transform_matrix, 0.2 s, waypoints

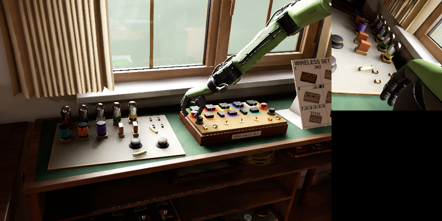R 326 -542 82, 10 -6 -99, 78 -62 12, 24, tips 11 29 124, 24 68 125, 6 68 125, -10 40 66. Base. Camera 758 376 569, -30 -85 -43, -95 32 3
matrix: 0.621 0.778 0.097 0.326 0.784 -0.618 -0.063 -0.542 0.011 0.115 -0.993 0.082; gripper: 0.024; thumb: 0.011 0.029 0.124; index: 0.024 0.068 0.125; middle: 0.006 0.068 0.125; ring: -0.010 0.040 0.066
base: 0.000 0.000 0.000

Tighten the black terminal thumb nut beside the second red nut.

matrix: 0.623 0.776 0.099 0.315 0.782 -0.620 -0.063 -0.538 0.013 0.117 -0.993 0.080; gripper: 0.045; thumb: 0.019 0.009 0.126; index: 0.024 0.067 0.125; ring: -0.010 0.041 0.065
base: 0.000 0.000 -0.001
